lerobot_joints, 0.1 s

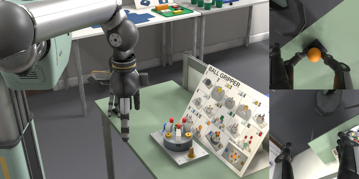R joints 150 62 -130 138 -82 28 69, 361 -302 396, 0 0 -100, 0 100 0, 126, tips 0 -75 145, 23 74 147, 0 74 147, -23 74 147. L joints 71 81 -122 123 -45 -27 21, 257 384 34, -1 0 -100, 18 98 -1, 34, tips 0 27 144, 23 -94 136, 0 -24 146, -23 -95 136. Torso joints 813. Base. Camera 440 -1092 897, -6 88 -46, 100 5 -4
{"right_j1.pos": 150.3, "right_j2.pos": 61.7, "right_j3.pos": -130.2, "right_j4.pos": 138.0, "right_j5.pos": -81.6, "right_j6.pos": 28.3, "right_j7.pos": 68.8, "right_grip.pos": 100, "right_thumb_x.pos": 0.0, "right_thumb_y.pos": -75.3, "right_thumb_z.pos": 145.1, "right_index_x.pos": 23.0, "right_index_y.pos": 73.7, "right_index_z.pos": 146.7, "right_middle_x.pos": 0.0, "right_middle_y.pos": 73.7, "right_middle_z.pos": 146.7, "right_ring_x.pos": -23.0, "right_ring_y.pos": 73.6, "right_ring_z.pos": 146.7, "left_j1.pos": 70.9, "left_j2.pos": 80.9, "left_j3.pos": -122.4, "left_j4.pos": 123.0, "left_j5.pos": -45.3, "left_j6.pos": -27.5, "left_j7.pos": 21.4, "left_grip.pos": 27, "left_thumb_x.pos": 0.0, "left_thumb_y.pos": 27.1, "left_thumb_z.pos": 144.4, "left_index_x.pos": 23.0, "left_index_y.pos": -94.3, "left_index_z.pos": 136.0, "left_middle_x.pos": 0.0, "left_middle_y.pos": -24.3, "left_middle_z.pos": 146.3, "left_ring_x.pos": -23.0, "left_ring_y.pos": -94.7, "left_ring_z.pos": 135.9, "t1.pos": 813.3, "forward.pos": 0.0, "left.pos": 0.0, "turn_left.pos": 0.0}

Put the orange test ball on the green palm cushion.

{"right_j1.pos": 150.3, "right_j2.pos": 61.7, "right_j3.pos": -130.2, "right_j4.pos": 138.0, "right_j5.pos": -81.6, "right_j6.pos": 28.2, "right_j7.pos": 68.8, "right_grip.pos": 100, "right_thumb_x.pos": 0.0, "right_thumb_y.pos": -75.3, "right_thumb_z.pos": 145.1, "right_index_x.pos": 23.0, "right_index_y.pos": 73.6, "right_index_z.pos": 146.8, "right_middle_x.pos": 0.0, "right_middle_y.pos": 73.6, "right_middle_z.pos": 146.8, "right_ring_x.pos": -23.0, "right_ring_y.pos": 73.6, "right_ring_z.pos": 146.8, "left_j1.pos": 70.9, "left_j2.pos": 80.9, "left_j3.pos": -122.4, "left_j4.pos": 123.0, "left_j5.pos": -45.3, "left_j6.pos": -27.5, "left_j7.pos": 21.4, "left_grip.pos": 14, "left_thumb_x.pos": 0.0, "left_thumb_y.pos": 21.1, "left_thumb_z.pos": 142.9, "left_index_x.pos": 23.0, "left_index_y.pos": -87.2, "left_index_z.pos": 140.6, "left_middle_x.pos": 0.0, "left_middle_y.pos": -15.7, "left_middle_z.pos": 144.0, "left_ring_x.pos": -23.0, "left_ring_y.pos": -88.7, "left_ring_z.pos": 140.1, "t1.pos": 813.3, "forward.pos": 0.0, "left.pos": -0.1, "turn_left.pos": 0.0}
